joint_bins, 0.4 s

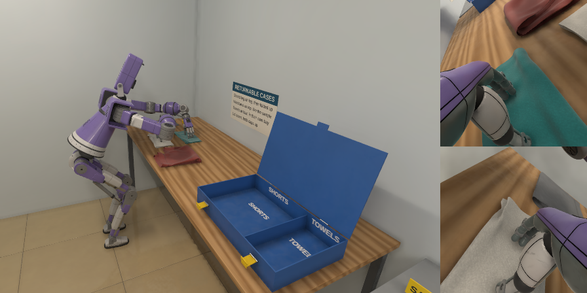R joints 105 44 -83 125 82 -56 -11, 380 -2 20, 0 0 -100, 1 100 0, 70, tips 15 4 124, 21 89 125, 4 89 125, -13 90 121. L joints 106 18 -68 59 97 -72 -55, 611 1 20, 0 0 -100, -3 100 0, 70, tips 15 -4 125, 21 -89 125, 4 -89 125, -12 -90 121. Torso joints 319. Base. Camera -196 -2007 789, 45 81 -37, 88 -47 6

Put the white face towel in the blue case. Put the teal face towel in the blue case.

127 128 127 127 127 129 128 192 128 127 129 128 129 128 128 129 129 128 128 128 127 128 128 128 128 128 127 192 129 129 127 127 127 128 128 127 128 128 128 128 128 128 128 128
